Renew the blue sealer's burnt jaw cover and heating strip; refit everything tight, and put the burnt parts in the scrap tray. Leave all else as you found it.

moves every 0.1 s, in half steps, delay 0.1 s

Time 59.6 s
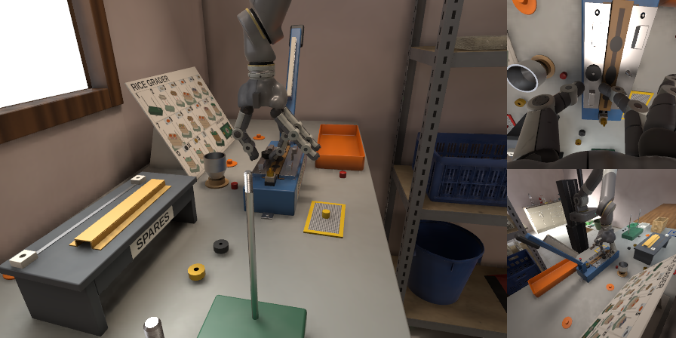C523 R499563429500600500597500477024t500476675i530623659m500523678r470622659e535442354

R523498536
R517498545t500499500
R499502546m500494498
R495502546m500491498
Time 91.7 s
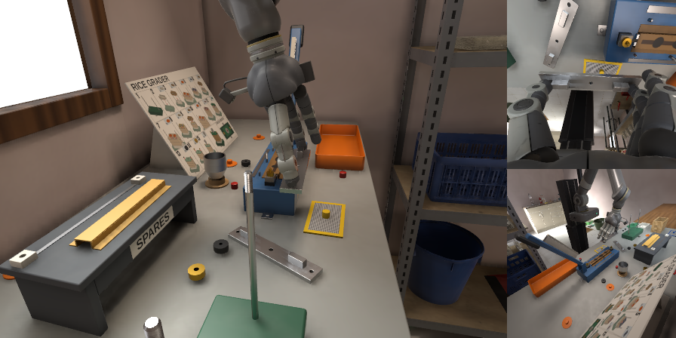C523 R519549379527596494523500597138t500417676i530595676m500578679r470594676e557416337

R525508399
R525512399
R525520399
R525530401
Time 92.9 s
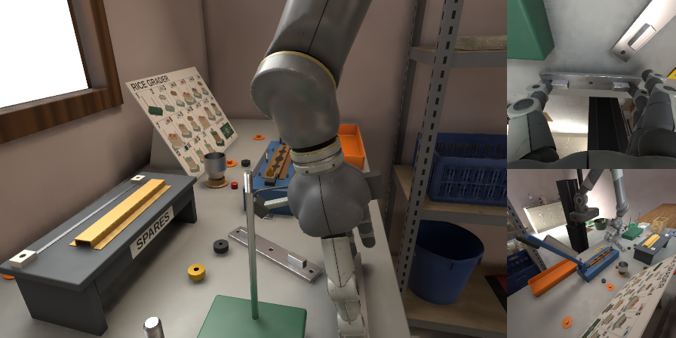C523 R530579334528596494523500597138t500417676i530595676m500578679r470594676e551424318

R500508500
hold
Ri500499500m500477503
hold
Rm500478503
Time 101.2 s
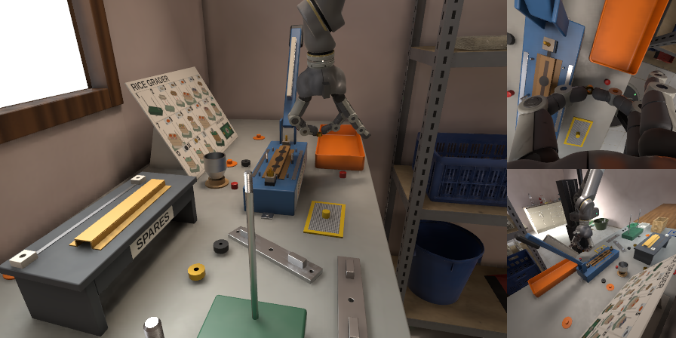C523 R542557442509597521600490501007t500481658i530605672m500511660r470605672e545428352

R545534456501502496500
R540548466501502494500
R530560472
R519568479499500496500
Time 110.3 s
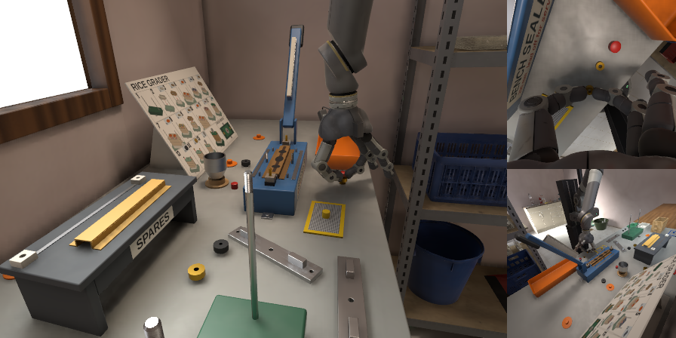C523 R552580421510599503595489528007t500481658i530600674m500511660r470600673e545431362

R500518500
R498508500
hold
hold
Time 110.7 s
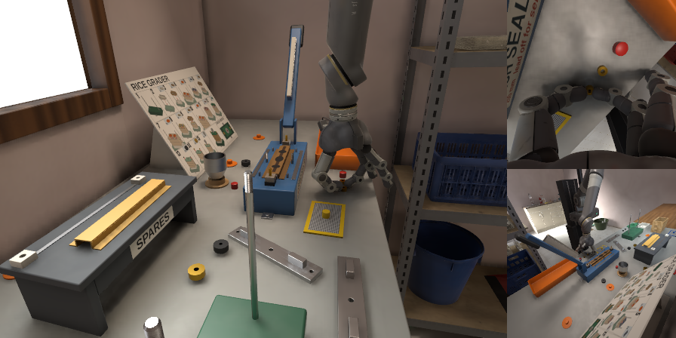C523 R552585421510599503595489529007t500481658i530600674m500511660r470600673e544434365

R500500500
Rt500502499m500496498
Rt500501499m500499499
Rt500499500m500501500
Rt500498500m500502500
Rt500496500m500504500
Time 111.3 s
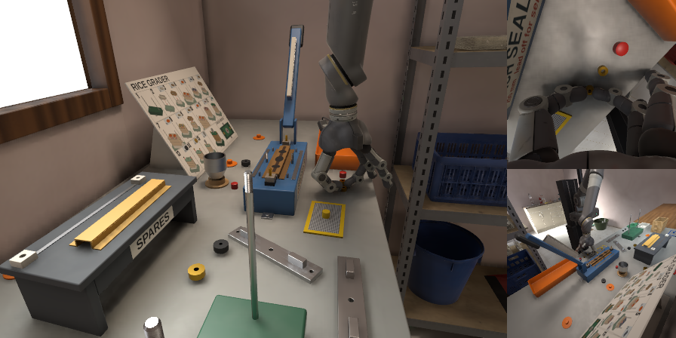C523 R552585421510599503595490529008t500480658i530600674m500512660r470600673e544434365

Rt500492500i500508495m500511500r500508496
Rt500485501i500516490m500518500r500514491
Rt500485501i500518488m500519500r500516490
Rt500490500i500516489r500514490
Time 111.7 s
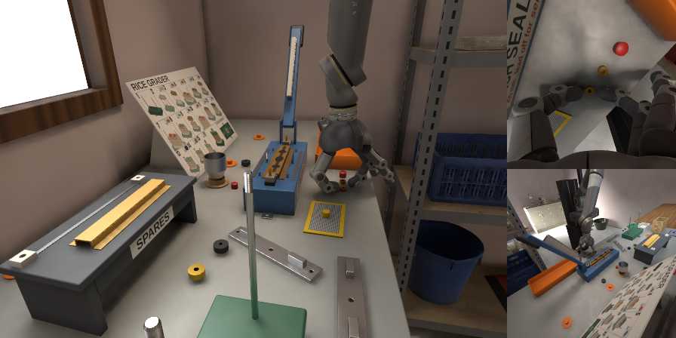C523 R552585421510599503595490529031t500471659i530610668m500525660r470610668e544434365

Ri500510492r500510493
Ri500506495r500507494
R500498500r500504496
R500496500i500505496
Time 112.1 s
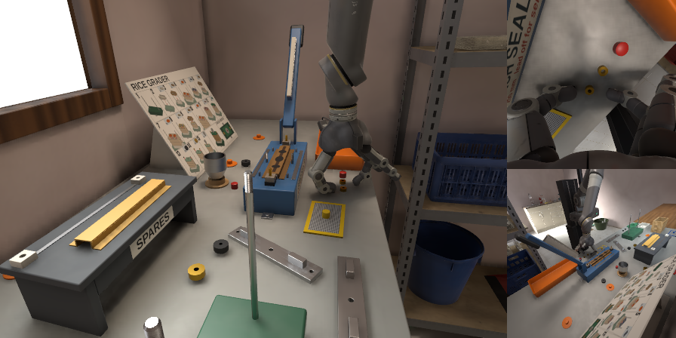C523 R552585421510599503595490529048t500463658i530621661m500535660r470623659e544434365

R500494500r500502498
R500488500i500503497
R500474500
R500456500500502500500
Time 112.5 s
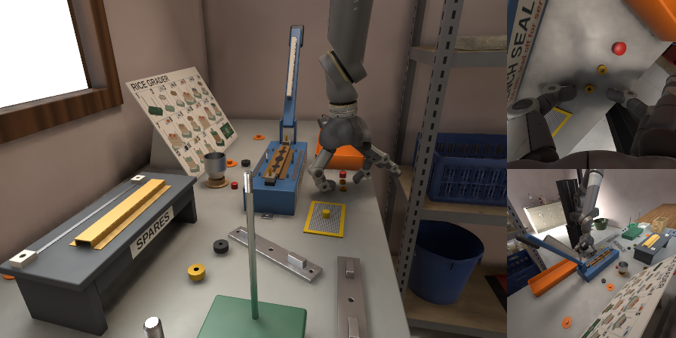C523 R552582422510599503595490529048t500463658i530624657m500535660r470624657e545432363

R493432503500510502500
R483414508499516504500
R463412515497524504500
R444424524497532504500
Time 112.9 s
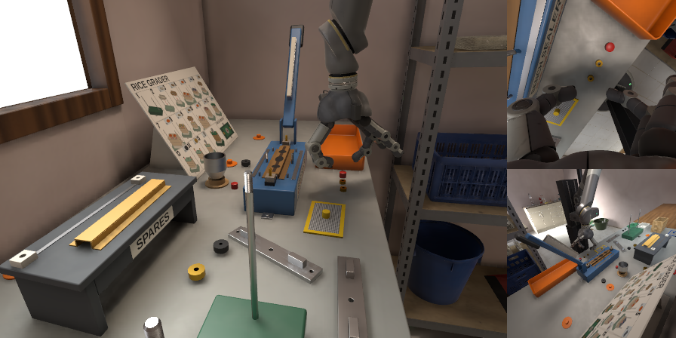C523 R548565423507600502598492517048t500463658i530624657m500535660r470624657e550424354

R422448535499534506500
R409472539499534506500
R403492542499534506500
R403502540501530508500
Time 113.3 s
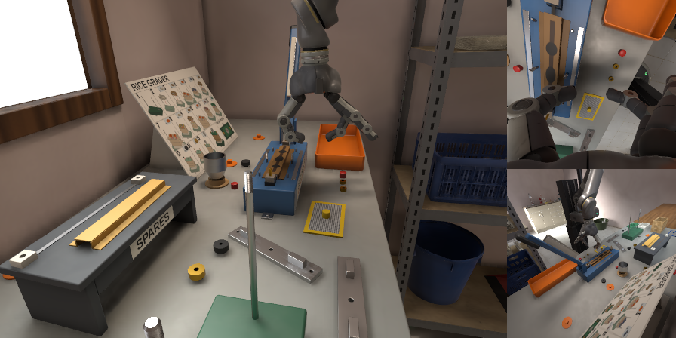C523 R528557431504600500599496490048t500463658i530624657m500535660r470624657e544430353

R418510534501524506500
R437516527501516504500
R463522517501508504500
R487526506
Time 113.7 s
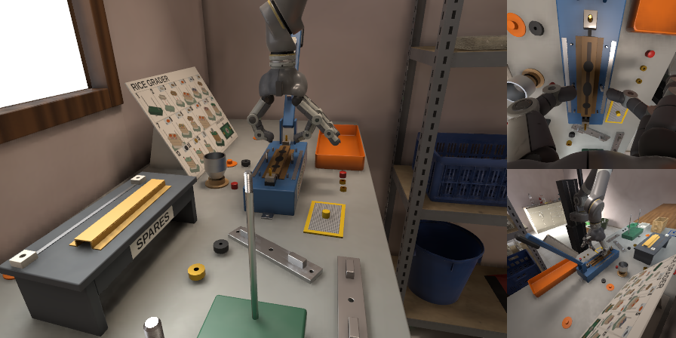C523 R514560437501600500597499477048t500463658i530624657m500535660r470624657e537439356

R498516502
R500504500
hold
hold
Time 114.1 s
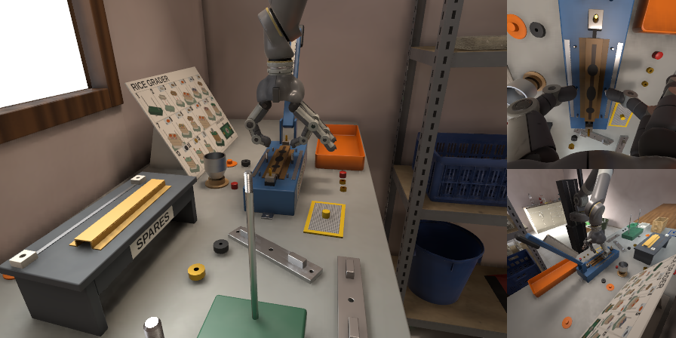C523 R514562437500600500597500477048t500463658i530624657m500535660r470624657e537440357

hold
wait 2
R500520500
R500538500
R500540502
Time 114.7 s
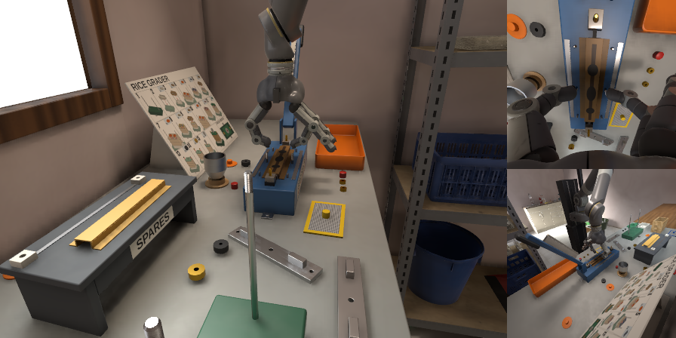C523 R514565437500600500597500477048t500463658i530624657m500535660r470624657e536442358

R500532502
R502522500
R500514500
hold
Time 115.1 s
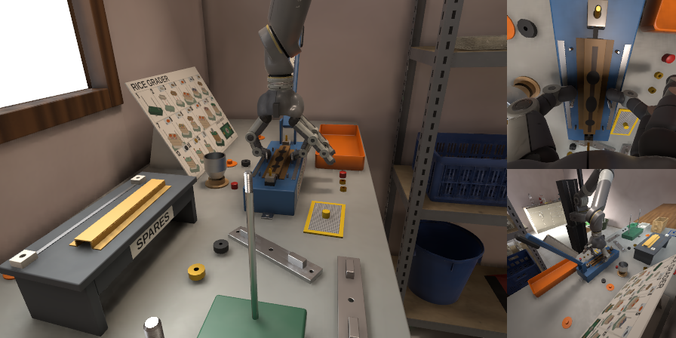C523 R514572437500600500597500477048t500464658i530624657m500535660r470624657e534445359

hold
Rt500503500m500496500
Rt500504500m500495500
hold
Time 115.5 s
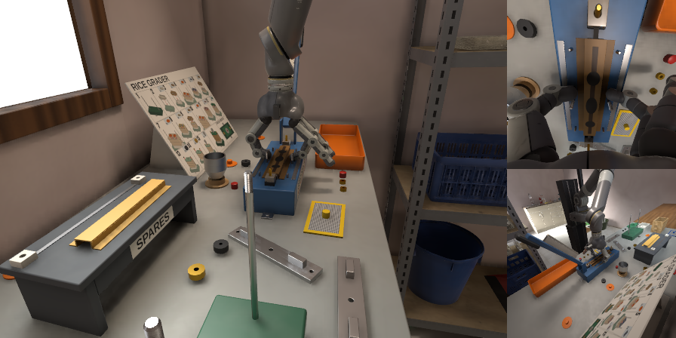C523 R514572437500600500597501477043t500466658i530624657m500532660r470624657e534445359

R500502498m500499500
Rt500503499i500499501m500497499r500499502
Rt500504499i500493506m500495499r500495504
Rr500493506
Ri500492506r500492506
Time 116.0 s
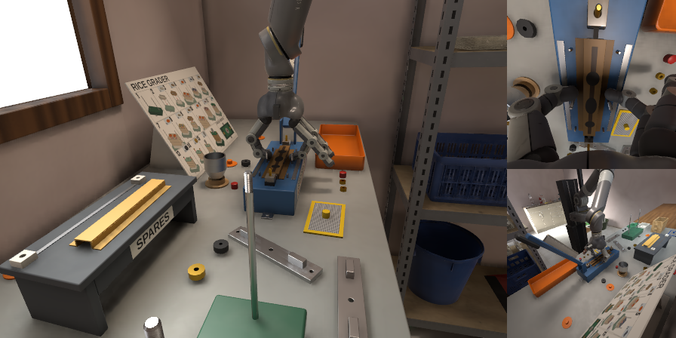C523 R514572437500600500597500477043t500466658i530620661m500532660r470620660e534445359

Ri500492506r500492506
Ri500492506r500492506
Ri500492505r500492505
Ri500492505r500492505
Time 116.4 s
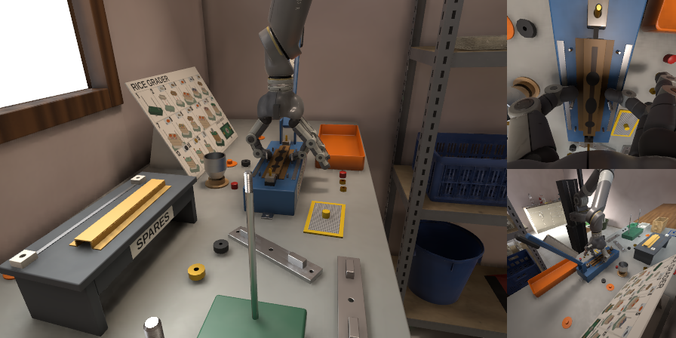C523 R514572437500600500597500477043t500466658i530610668m500532660r470611667e534445359

R500498498i500493504r500492505
R500492498i500492504r500494504
R500484500r500494504
R500476500
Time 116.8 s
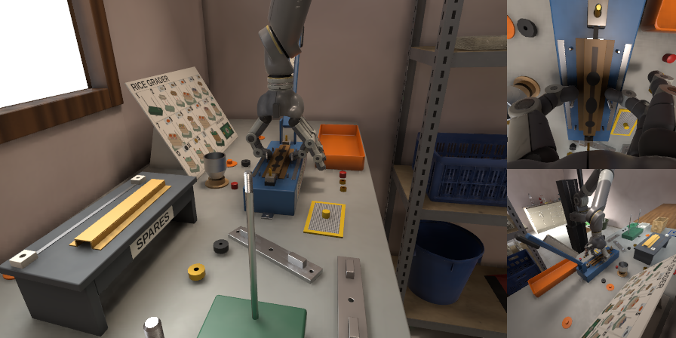C523 R514570437500600500597500477043t500466658i530601673m500533660r470603672e535444359

R500466500
R504454501
R515440506
R530434513502500498500
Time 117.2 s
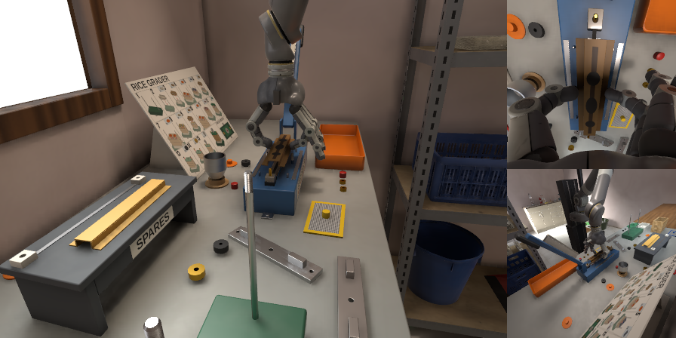C523 R515560438500600501597500477043t500467658i530600673m500533660r470600674e538438357

R555444522504500499500
R578462532507500497500e535462509
R589480540509500497500
R590492546509500497500
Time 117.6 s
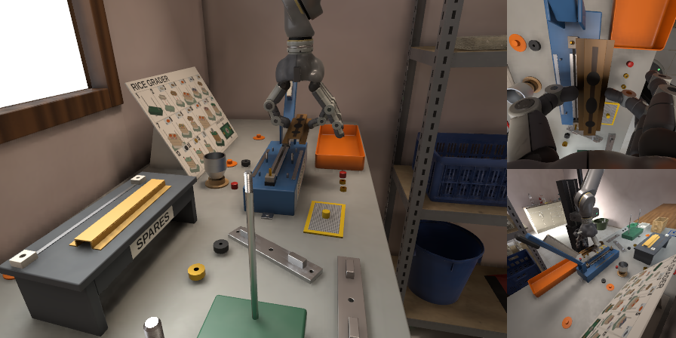C523 R531551445501600506597500477043t500467658i530600673m500533660r470600674e545430358

R585506555509500497500
R578516562509500497500
R568512573509500497500
R560502582509500497500
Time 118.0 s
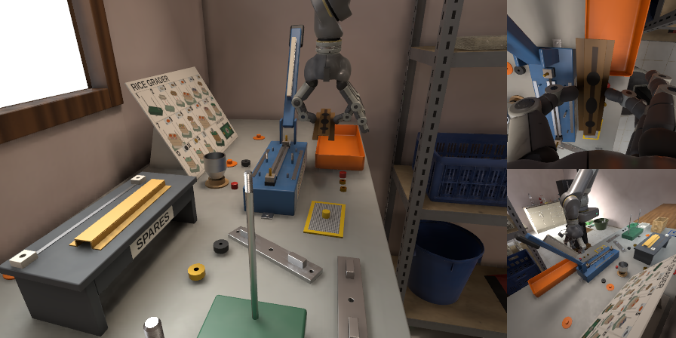C523 R548553459503599512597500478043t500467658i530600673m500533660r470600674e548430368

R554490587510500498500
R547484588510500498500
R543480587510500498500
R541484589510500498500
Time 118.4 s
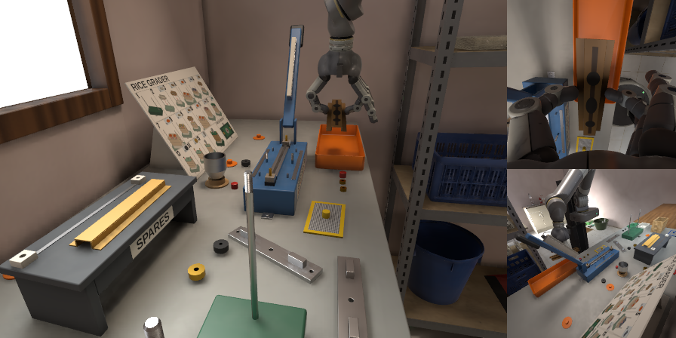C523 R559550478504598519597500478043t500467658i530600673m500533660r470600674e551434379

R540508585510500498500
R533536576510500500500
R523564552508500499500
R512574528
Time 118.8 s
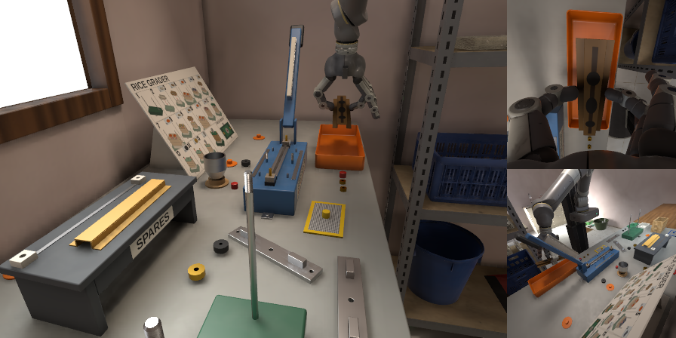C523 R567557495506597524597500478043t500467658i530600673m500533660r470600674e552443392

R503562509504500499500
R500540500
R499518496
hold
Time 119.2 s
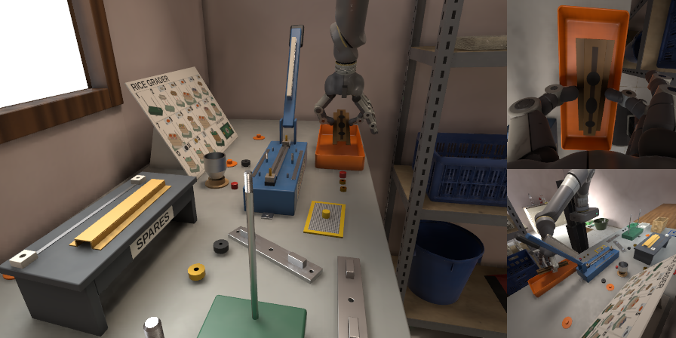C523 R567567496506596526597500478043t500467658i530600673m500533660r470600674e551448395

hold
R500500500
Rm500494497
hold
R500502500
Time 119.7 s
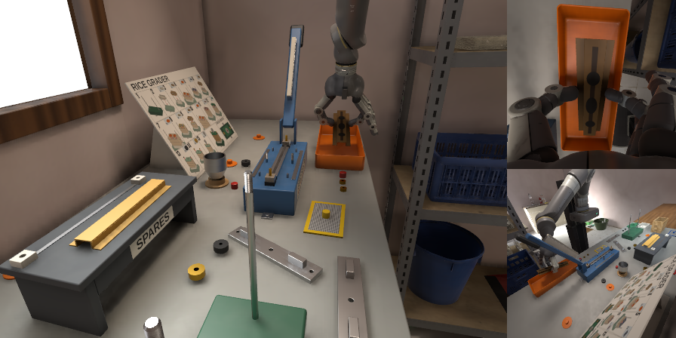C523 R567567496506596526597500478043t500466658i530600673m500533660r470600674e551448395

R500512500
R500524500
R500528498500502502500
R500526498
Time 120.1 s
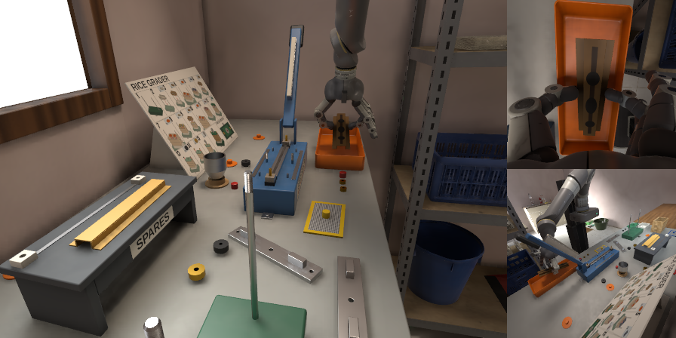C523 R567571496506596526597500477043t500466658i530600673m500533660r470600674e551450397

R502522498
R500518500
R500516500
R500514500
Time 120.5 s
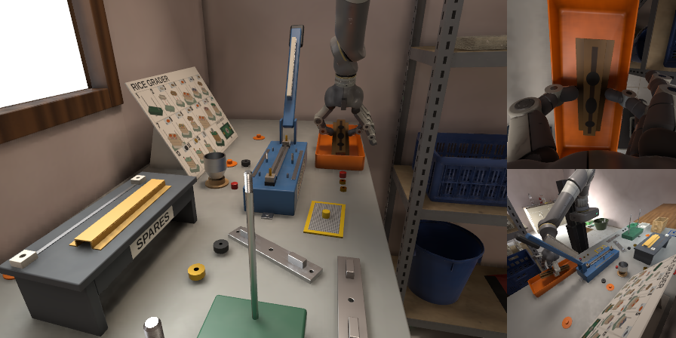C523 R567575496506596526597500477043t500466658i530600673m500533660r470600674e551452398

R500510500
R500506500
hold
hold
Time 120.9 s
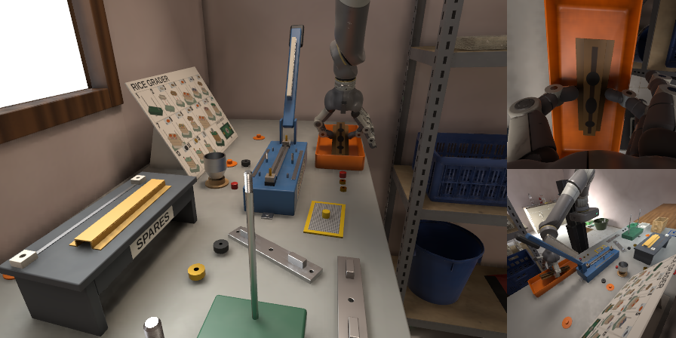C523 R567577496506596526597500477043t500466658i530600673m500533660r470600674e551453399

hold
Rt500502499m500497499
R500498500t500500501m500499500
Rt500498500m500502500
Rt500497500m500503503
Rt500495502i500506497m500504504r500506497
Ri500513492m500503502r500515491
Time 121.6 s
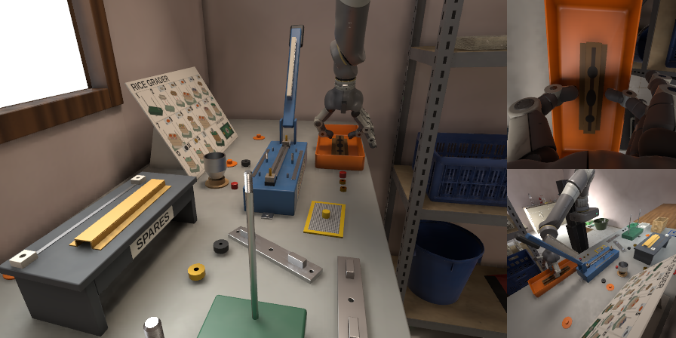C523 R567577496506596526597500477045t500465659i530600673m500534661r470600674e551453399

R500498500i500515491m500501501r500516490
R500496498i500514491r500512491
R500494498i500510493r500508493
R500492500i500509493r500508493
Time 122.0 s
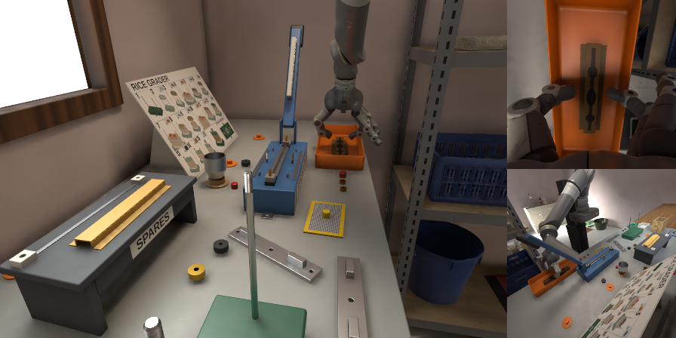C523 R567576496506596526597500477052t500461661i530617663m500537663r470616664e551453398

R500486500r500511491
R500480500
R500466500r500504496
R500450500i500501499
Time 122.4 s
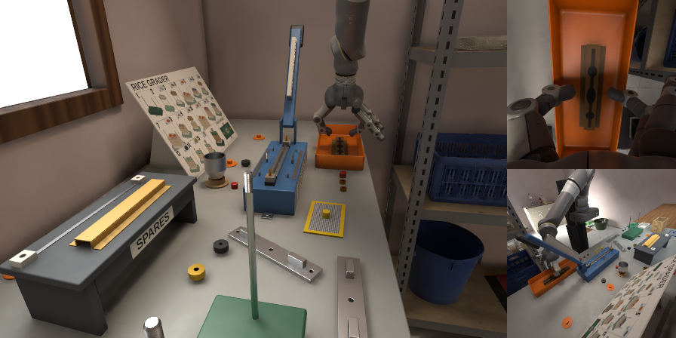C523 R567573496506596526597500477052t500461661i530624658m500537663r470625657e551450397

R500430498
R497410495498500500500
R490400488496500499500
R483398481494500501500
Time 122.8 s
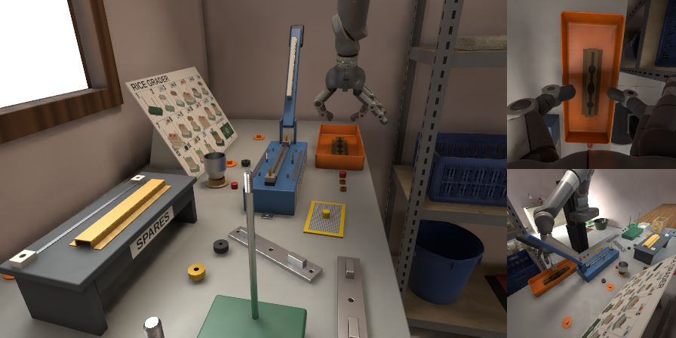C523 R567555495506597525597500477052t500461661i530624657m500537663r470624657e552441390

R470404469492500501500
R458414455492500501500
R446432443492500501500
R437452432490500500500
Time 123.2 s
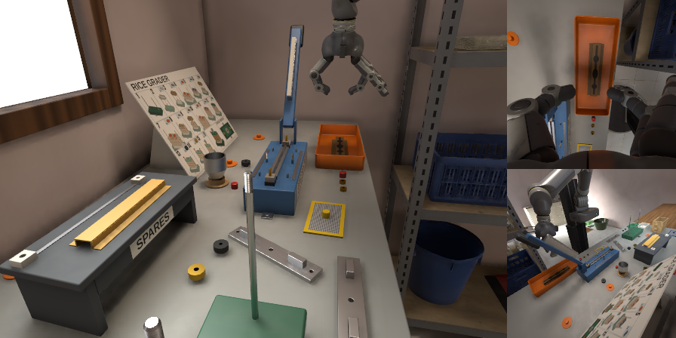C523 R559535487505598521597500477052t500461661i530625657m500537663r470624657e553432379

R430472425490500502500
R427488422491500503500
R427496420492500501500
R427500420490500500500
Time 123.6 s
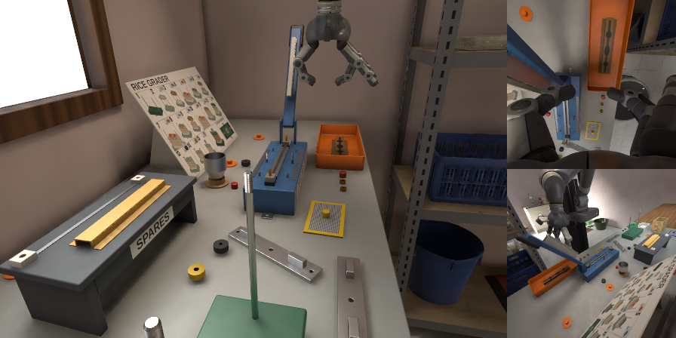C523 R544530470503599515597501477052t500461661i530625657m500537663r470624657e550427366

R427504422490500502500
R427506422491500503500
R431516423492498501500
R434534425492498501500
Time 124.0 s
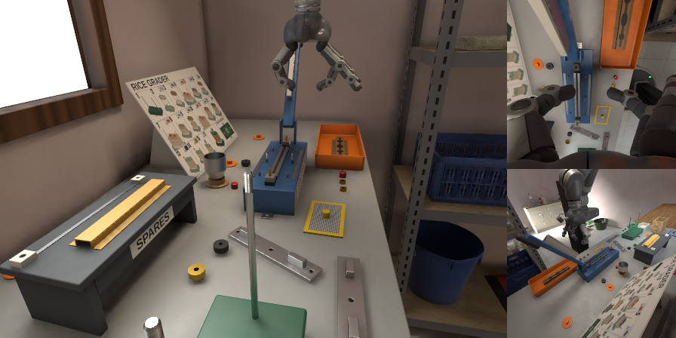C523 R528531453502600509597501477052t500461661i530625657m500537663r470624657e548427356

R441554436491500503500
R451572448491500503500
R465586462491500503500
R479590479493500503500
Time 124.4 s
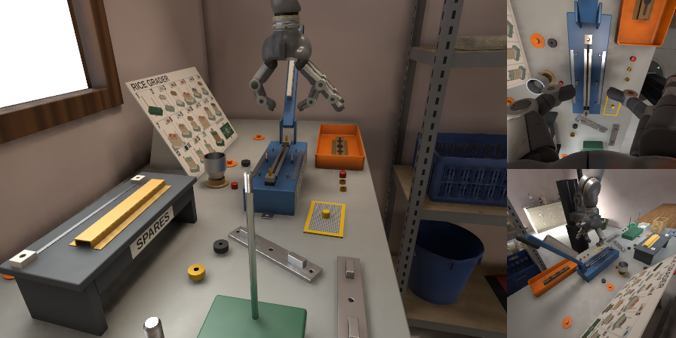C523 R517542440501600504597500477052t500461661i530625657m500537663r470624657e543431352

R491576491
R498554498
R500530500
hold
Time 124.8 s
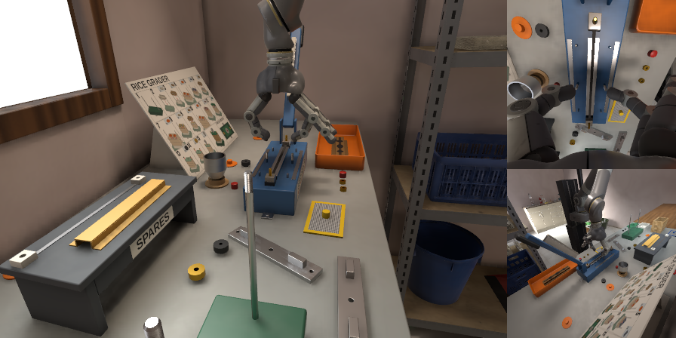C523 R514559437500600500597500477052t500461661i530625657m500537663r470624657e537439356

R502502500500500500500
hold
hold
hold
hold
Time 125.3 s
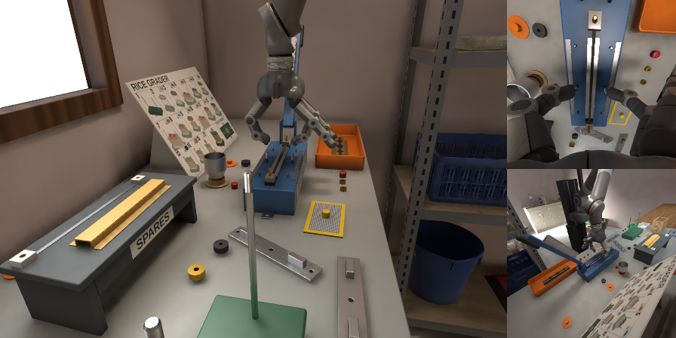C523 R514560437500600500597500477052t500461661i530625657m500537663r470624657e537439356

hold
R500508500t500509497m500492497
R500516500t500512497m500488497
R500518500
R500516500m500490499
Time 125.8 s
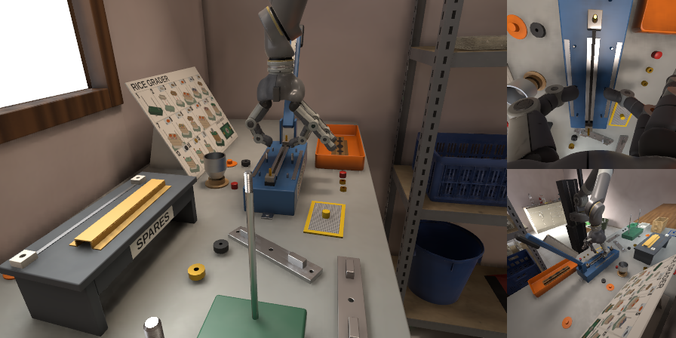C523 R514563437500600500597500477033t500470658i530625657m500527661r470624657e537440357

R502514500t500506500m500488500
R502514500t500509500m500495499
R500514500t500510500m500494499
R500512500t500499500i500499501r500500501
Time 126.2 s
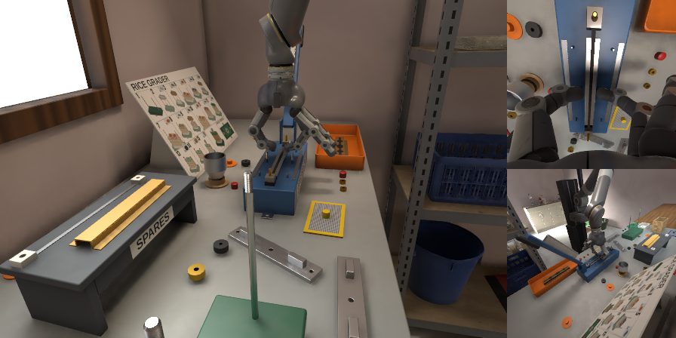C523 R514566437500600500597500477018t500477658i530625657m500518660r470624657e536442357

R500510500t500498499i500494505m500494498r500495505
R500510498t500502500i500500499m500498501r500499500
R500510500i500502499m500499501r500501499
R500508500t500505500r500503497
